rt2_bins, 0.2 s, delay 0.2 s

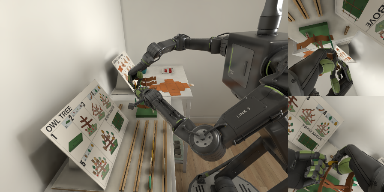R 549 -197 196, 5 1 -100, 100 -1 5, 0, tips 16 38 123, 23 53 125, 7 51 125, -10 43 56, -22 42 51. L 542 -175 210, 43 -81 40, 4 46 88, 0, tips 33 -78 95, 29 -112 121, 5 -40 64, -10 -37 58, -22 -37 55. Base. Camera 451 655 554, 6 -89 -44, -100 -3 -7

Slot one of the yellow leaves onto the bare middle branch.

0 128 128 128 127 127 129 255 128 128 128 128 128 128 128 128 128 128 128 128 128 128 128 128 128 126 128 128 128 255 128 128 128 128 128 128 128 128 128 128 128 128 128 128 128 128 128 128
